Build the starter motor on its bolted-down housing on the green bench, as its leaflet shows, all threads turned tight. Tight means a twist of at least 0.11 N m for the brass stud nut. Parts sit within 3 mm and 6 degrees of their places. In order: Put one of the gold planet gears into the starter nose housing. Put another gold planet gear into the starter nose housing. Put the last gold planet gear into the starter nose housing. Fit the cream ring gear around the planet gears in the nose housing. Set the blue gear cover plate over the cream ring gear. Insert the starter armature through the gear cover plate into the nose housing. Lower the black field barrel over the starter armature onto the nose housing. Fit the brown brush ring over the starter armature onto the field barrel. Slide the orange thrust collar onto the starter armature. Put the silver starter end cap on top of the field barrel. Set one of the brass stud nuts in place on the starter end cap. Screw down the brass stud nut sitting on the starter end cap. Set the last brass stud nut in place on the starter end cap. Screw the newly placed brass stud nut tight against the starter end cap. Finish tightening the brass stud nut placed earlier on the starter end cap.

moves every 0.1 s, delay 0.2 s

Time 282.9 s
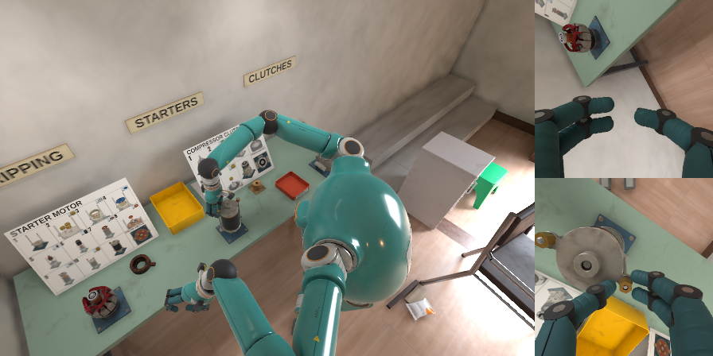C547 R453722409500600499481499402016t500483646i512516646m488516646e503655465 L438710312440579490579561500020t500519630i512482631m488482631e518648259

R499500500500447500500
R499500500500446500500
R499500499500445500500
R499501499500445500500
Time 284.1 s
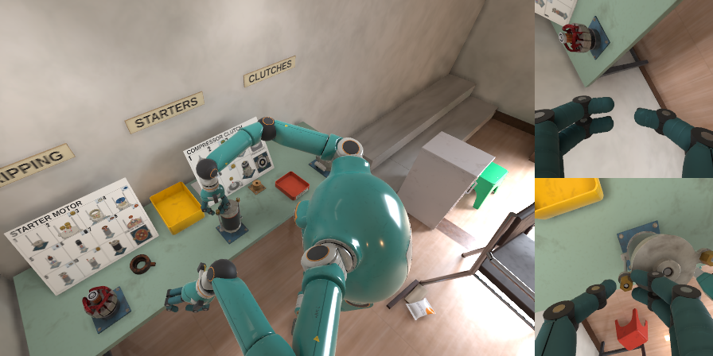C547 R452722408501600499579500561016t500483646i512516647m488516646e501663465 L438710312440579490579561500020t500519630i512482631m488482631e518648259

R501501500500446500500
R501501500499445500500
R502500500499445500500
R502500501500446500500
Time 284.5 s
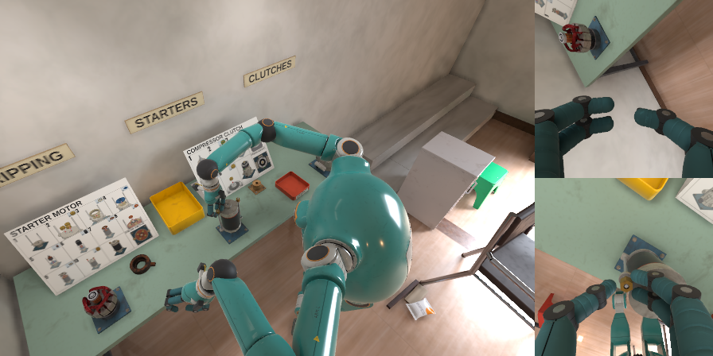C547 R453722408501600499509501600016t500483646i512516647m488516646e501665465 L438710312440579490579561500020t500519630i512482631m488482631e518648259

R501500501500446500500
R501500500500445500500
R501500501500445500500
R501500501500446500500
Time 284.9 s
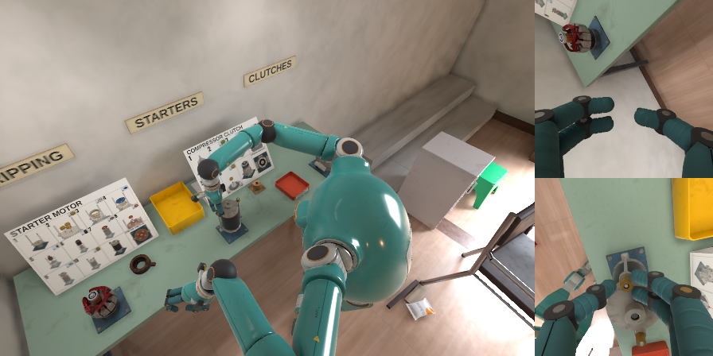C547 R453722408500600499433501574016t500483646i512516647m488516646e501667466 L438710312440579490579561500020t500519630i512482631m488482631e518648259

R500500501499446500500
R500500501500448500500
R500501502500460500500
R500502501500475500500
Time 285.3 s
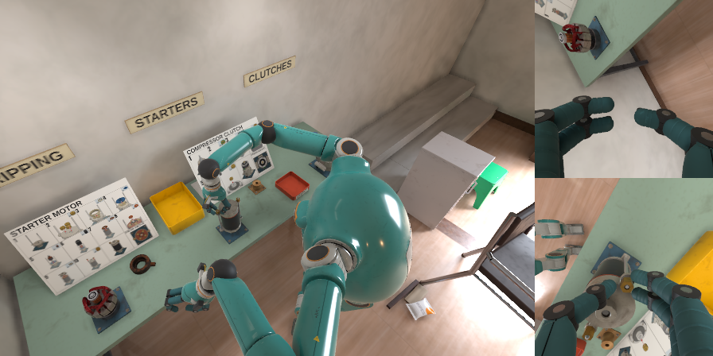C547 R453722409500600499400500503016t500483646i512516647m488516646e501668466 L438710312440579490579561500020t500519630i512482631m488482631e518648259

R500501500500488500500
hold
R500500500
hold
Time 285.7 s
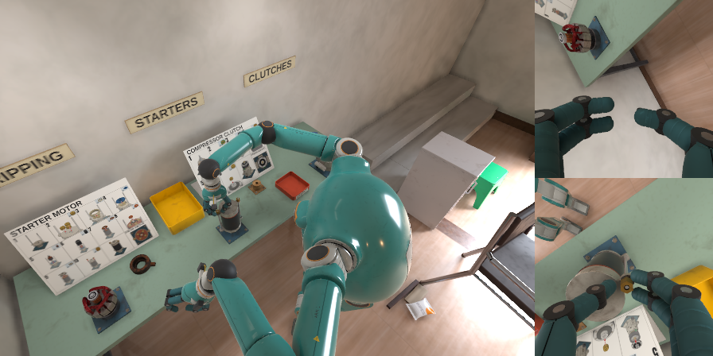C547 R453722409500600499402500479016t500483646i512516647m488516646e501669466 L438710312440579490579561500020t500519630i512482631m488482631e518648259

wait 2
R500499500t500505500i500495500m500497501
Rt500506500i500494500m500496501
Rt500506500i500494500m500495500
Rt500506500i500494500m500494500
R500500501500499500500t500506499i500493499m500494499
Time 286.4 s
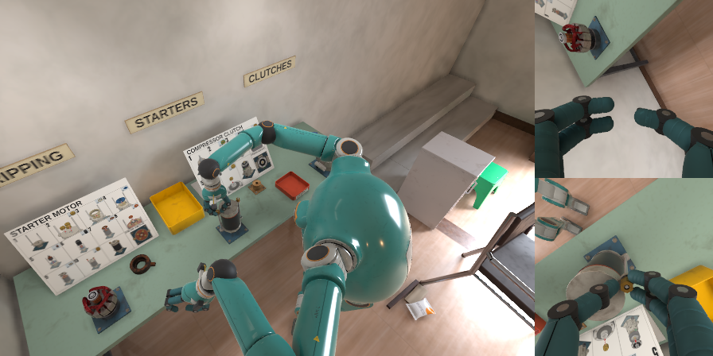C547 R453722409500600499402500479007t500488646i512512647m488513647e501669467 L438710312440579490579561500020t500519630i512482631m488482631e518648259

Rt500504498i500496498m500497499
Rt500510495i500492496m500493497
Rt500515492i500487494m500489495
R500500500t500517491i500485493m500488494
Rt500517491
